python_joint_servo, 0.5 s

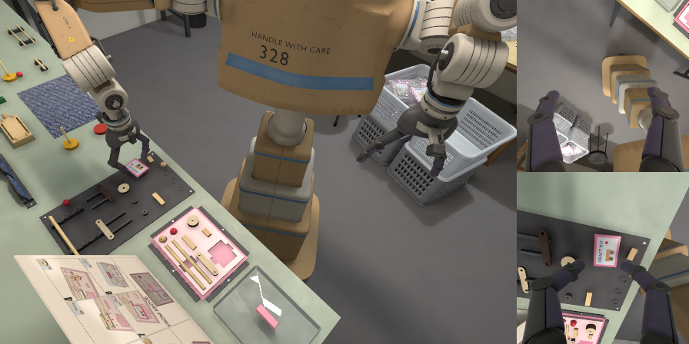R joints 95 73 -119 125 -68 -13 -17, 254 -408 55, 1 0 -100, -91 41 0, 51, tips 0 -34 146, 0 33 146. L joints 142 33 -118 129 -65 34 -87, 299 231 290, 0 0 -100, 0 -100 0, 126, tips 0 75 146, 0 -74 147. Torso joints 536. Base. Camera 748 -13 757, -61 -5 -79, -18 98 8
right.servo_j([1.651, 1.269, -2.078, 2.176, -1.180, -0.233, -0.290])
right.gripper.move(0.051)
right.move_thumb(0.000, -0.034, 0.146)
right.move_index(0.000, 0.033, 0.146)
left.servo_j([2.474, 0.575, -2.057, 2.248, -1.140, 0.591, -1.522])
left.gripper.move(0.126)
left.move_thumb(0.000, 0.075, 0.146)
left.move_index(0.000, -0.074, 0.147)
torso.move(0.536)
base.move(0.000, 0.000, 0.000)

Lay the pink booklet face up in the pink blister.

right.servo_j([1.635, 1.310, -2.085, 2.172, -1.170, -0.241, -0.304])
right.move_index(0.000, 0.034, 0.146)
left.servo_j([2.474, 0.573, -2.057, 2.248, -1.140, 0.590, -1.522])
